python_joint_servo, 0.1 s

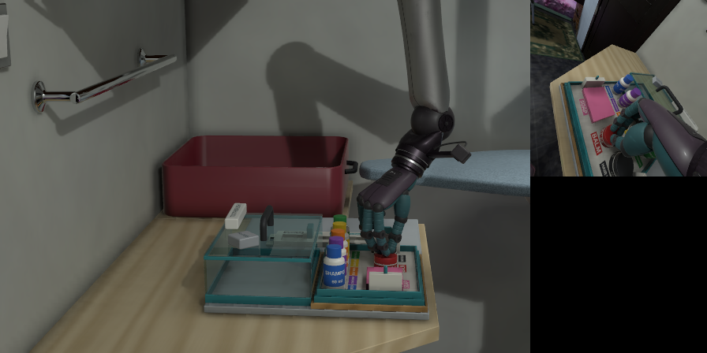R joints -14 68 -3 120 -42 -44 -5, 381 156 71, 0 0 -100, 52 85 0, 2, tips 15 38 124, 23 55 125, 6 55 125, -10 40 66, -22 39 59. Torso joints 858. Base. Camera -86 1557 541, 44 -87 -23, -90 -44 -2
arm.servo_j([-0.242, 1.185, -0.052, 2.087, -0.735, -0.774, -0.089])
arm.gripper.move(0.002)
arm.move_thumb(0.015, 0.038, 0.124)
arm.move_index(0.023, 0.055, 0.125)
arm.move_middle(0.006, 0.055, 0.125)
arm.move_ring(-0.010, 0.040, 0.066)
arm.move_little(-0.022, 0.039, 0.059)
torso.move(0.858)
base.move(0.000, 0.000, 0.000)

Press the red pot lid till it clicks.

arm.servo_j([-0.244, 1.218, -0.052, 2.066, -0.726, -0.781, -0.099])
arm.move_index(0.024, 0.055, 0.126)
arm.move_middle(0.006, 0.056, 0.126)
arm.move_little(-0.021, 0.039, 0.059)
torso.move(0.857)
base.move(0.000, 0.000, 0.001)
